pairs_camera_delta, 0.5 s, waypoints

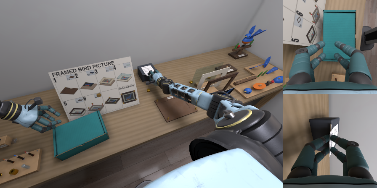R 73 -136 885, -34 -43 83, -12 -86 -50, 0, tips 19 -5 131, 19 9 131, -19 8 131, -19 -6 130. L -383 117 550, 43 38 82, 47 68 -56, 22, tips 19 19 131, 19 -19 131, -19 -19 131, -19 19 131. Base. Head -34 49. Camera 657, 0 -66 -75

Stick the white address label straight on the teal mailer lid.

R: position x=+0 y=-13 z=-14 rotation rx=+0.0 ry=+0.0 rz=+0.1 thumb thumb_x=+0 thumb_y=+3 thumb_z=-1 index index_x=+0 index_y=-5 index_z=-2 middle middle_x=+0 middle_y=-5 middle_z=-2 ring ring_x=+0 ring_y=+4 ring_z=-2 | L: position x=+0 y=+0 z=+0 rotation rx=+0.1 ry=+0.0 rz=+0.0 grip=+1 thumb thumb_x=+0 thumb_y=+0 thumb_z=+0 index index_x=+0 index_y=+0 index_z=+0 middle middle_x=+0 middle_y=+0 middle_z=+0 ring ring_x=+0 ring_y=+0 ring_z=+1 | base forward=+0 left=+0 turn_left=+0.0
